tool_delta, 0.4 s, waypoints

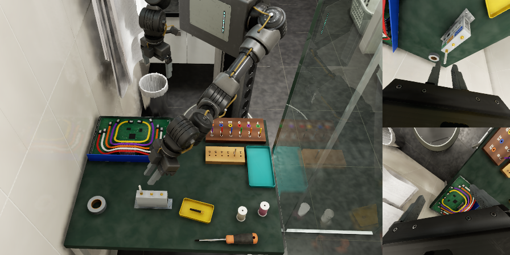R -133 841 988, 0 100 0, 75 0 -66, 110. L -136 920 551, -52 82 -23, 39 -1 -92, 26. Camera 1077, 0 77 63, 100 0 0

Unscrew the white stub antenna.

R500500500 L509497576527502539496
